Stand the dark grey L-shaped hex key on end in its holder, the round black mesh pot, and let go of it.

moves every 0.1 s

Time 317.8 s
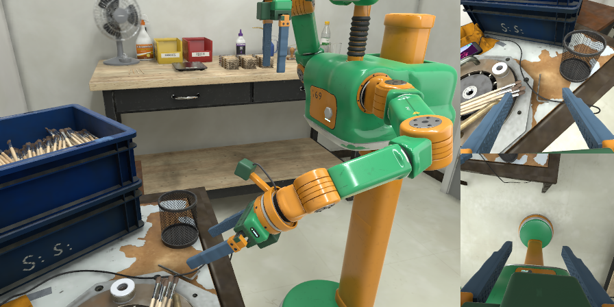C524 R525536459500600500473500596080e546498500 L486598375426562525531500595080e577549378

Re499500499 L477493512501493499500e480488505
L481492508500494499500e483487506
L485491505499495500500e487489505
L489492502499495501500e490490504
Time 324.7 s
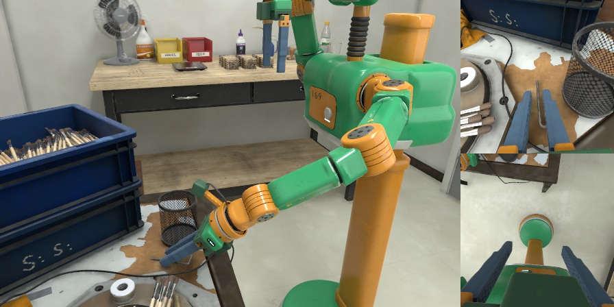C524 R525536459501600500473500596080e546498500 L469616386424563515519500598017e559556386

L525501498500500500500
L516501499
L509501500
hold
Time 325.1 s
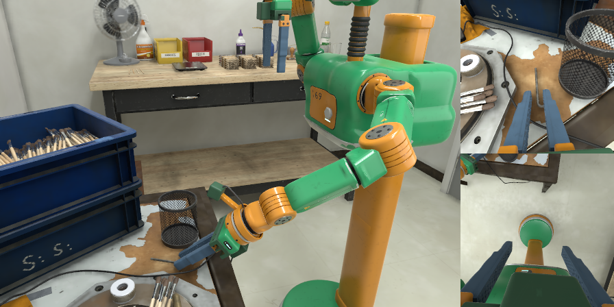C524 R525536459501600500473500596080e546498500 L475616385423562515519500598017e565554382

hold
hold
L502500501500500500483
hold
hold
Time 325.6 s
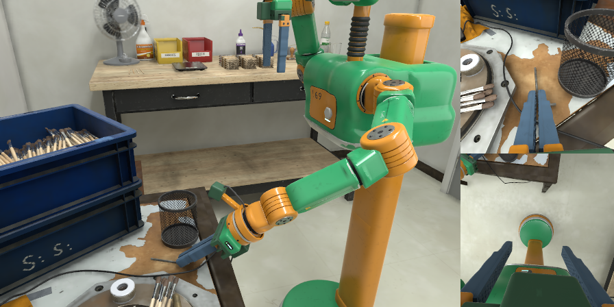C524 R525536459500600500473500596080e546499500 L475616385423562515519500598002e566554382

hold
hold
hold
L500495502497502500500
L500488502493505500500
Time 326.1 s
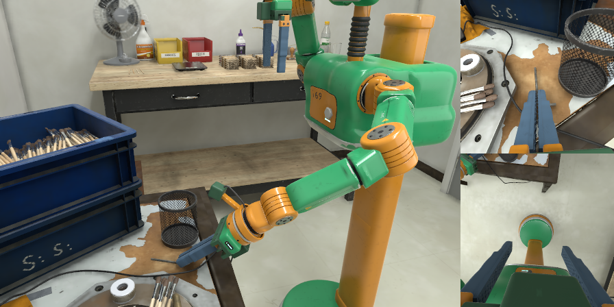C524 R525536459500600500473500596080e546499500 L475616385423562515519500598002e566554382

L500476502487510501500
L501467503481514501500
L502461503476518501500
L502459504474520501500e506478499
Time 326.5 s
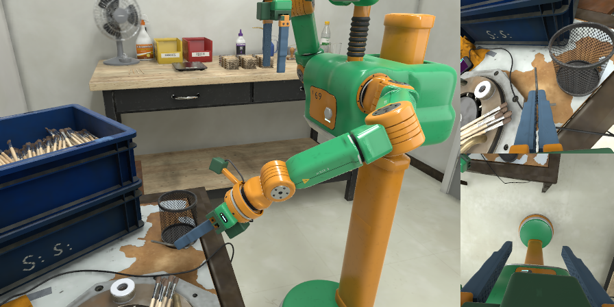C524 R525536459501600500473500596080e546498500 L475604386425565513537525589002e566543381

L501458504473521501500e506485499
L501458503473522501500
L501459503474522501500
L501460503474523501500
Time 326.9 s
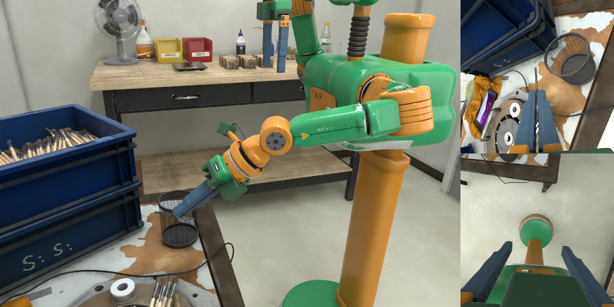C524 R525536459501600500473500596080e546498500 L476587386428569509560555558002e569537381

L501463504474523500500
L500469506474523500500
L498480510474523500500
L496490513475523499500
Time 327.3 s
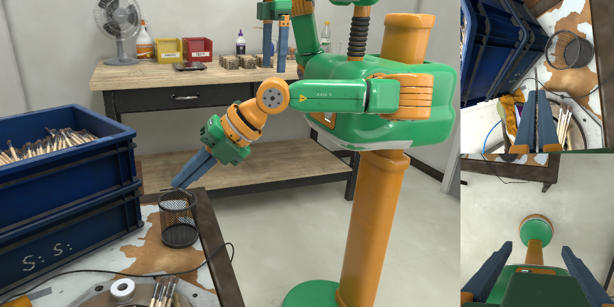C524 R525536459500600500473500596080e546498500 L476575388430571506571568519002e568532383

L495497515475523499500
L495500516476524499500e488492508
L496501516476524498500
L496501516476524498500
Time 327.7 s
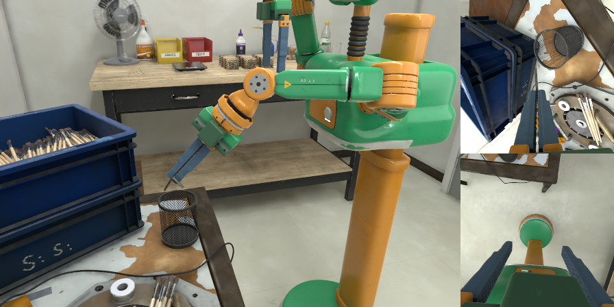C524 R525536459500600500473500596080e546498500 L473574394433574503570564470002e563529386

L495501515477524498500
L495501515477525498500
L495500514477525497500
L495500514477525497500
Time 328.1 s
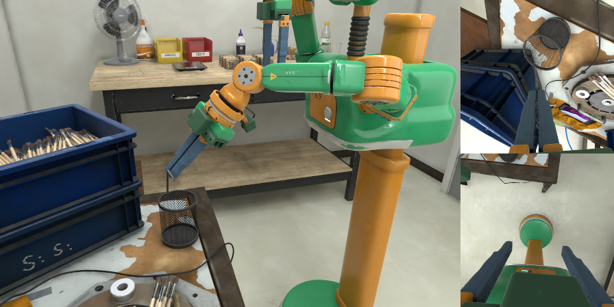C524 R525536459500600500473500596080e546498500 L471575400437578499551541424002e558527390

L494500515477525497500
L494500514478525497500
L495500514479525496500
L495499512480523496500
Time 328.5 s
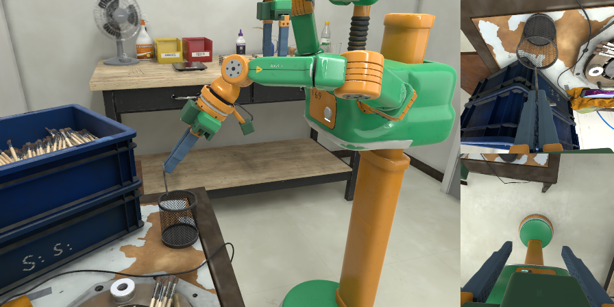C524 R525536459500600500473500596080e546498500 L468575406441580496520511403002e553527394

L496499509485518498500e491496511
L498499507490512499500
L500499504495506499500
hold
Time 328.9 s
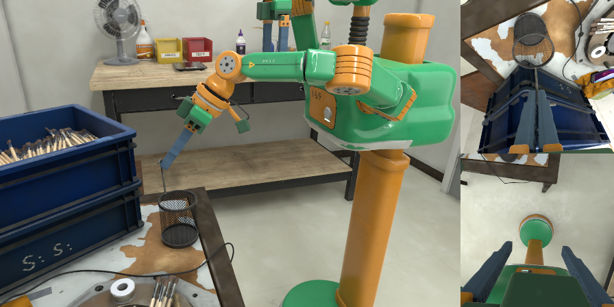C524 R525536459500600500473500596080e546498500 L467575408442581494501494400002e550525398

hold
hold
hold
L502504501
L503510502
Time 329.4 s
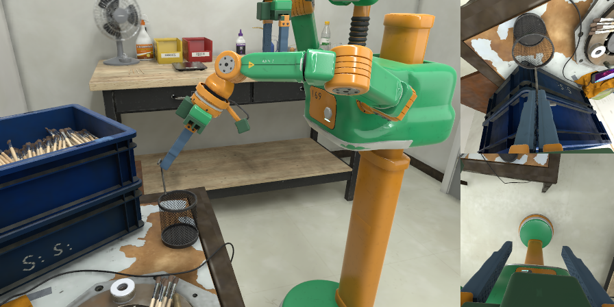C524 R525536459500600500473500596080e546498500 L467575408442581494501494400002e550526398

L504519502
L504527501
L503533501
L502536502
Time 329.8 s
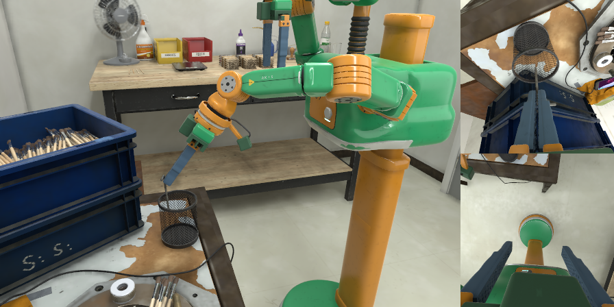C524 R525536459500600500473500596080e546498500 L467586408442581494502494400002e550529396

L502536502
L502532502
L502524501
L502515501e496506502
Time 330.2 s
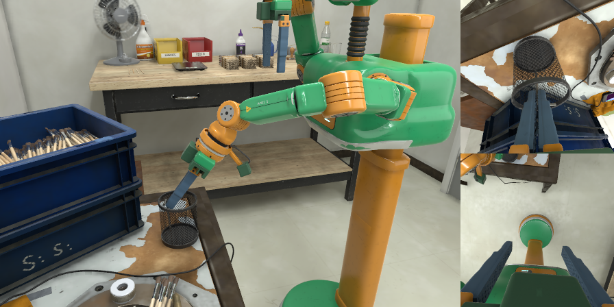C524 R525536459500600500473500596080e546498500 L468599408442581494502494400002e548535395

L502508501e497503502
L501504501e498501502
hold
L501501501
